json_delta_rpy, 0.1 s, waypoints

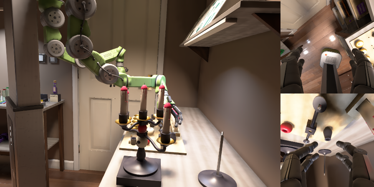R 460 -431 906, -16 -62 -77, 97 -25 -1, 48, tips 18 -32 146, 18 32 147, -18 32 147, -18 -32 147. L 546 181 1012, 0 0 -100, 17 -99 0, 126, tips 18 74 147, 18 -74 147, -18 -74 147, -18 74 147. Base. Camera -275 -1037 1217, 64 75 -17, 77 -64 4

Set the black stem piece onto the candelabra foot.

{"right": {"position": {"x": 0.5, "y": -5.6, "z": -6.0}, "rotation": {"roll": -0.2, "pitch": 0.0, "yaw": -0.4}, "thumb": {"thumb_x": 0.0, "thumb_y": -0.2, "thumb_z": 0.5}, "index": {"index_x": 0.0, "index_y": 0.1, "index_z": -0.8}, "middle": {"middle_x": 0.0, "middle_y": 0.1, "middle_z": -0.8}, "ring": {"ring_x": 0.0, "ring_y": -0.1, "ring_z": -0.8}}, "left": {"position": {"x": -0.5, "y": 0.9, "z": 0.5}, "rotation": {"roll": -0.3, "pitch": 0.2, "yaw": 0.0}}, "base": {"forward": -0.3, "left": 0.2, "turn_left": 0.0}}
